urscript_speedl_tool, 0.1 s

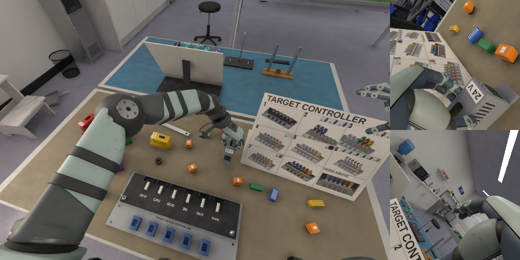R 419 314 294, -22 76 61, -26 -65 71, 81, tips 13 -11 103, 20 89 104, 5 90 105, -9 34 56. L 137 573 361, 1 100 1, -94 0 33, 29, tips 13 -18 104, 20 -59 105, 5 -59 105, -9 -34 52. Base. Head 0 53. Camera 1493, 0 80 61, 100 0 0

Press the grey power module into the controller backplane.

speedl(in_tool([0.000, 0.000, 0.000, 0.00, 0.00, 0.00]), a=5) # right
rq_move(0) # right
set_thumb([0.000, 0.000, 0.000]) # right
set_index([0.000, 0.000, 0.000]) # right
set_middle([0.000, 0.000, 0.000]) # right
set_ring([0.000, 0.000, 0.000]) # right
speedl(in_tool([0.142, 0.163, -0.048, 0.00, 0.00, 0.00]), a=5) # left
rq_move(212) # left
set_thumb([0.000, 0.000, 0.000]) # left
set_index([0.000, 0.000, 0.000]) # left
set_middle([0.000, 0.000, 0.000]) # left
set_ring([0.000, 0.000, 0.000]) # left
set_base([0.000, 0.000, 0.00])
set_head([0.00, 0.00])
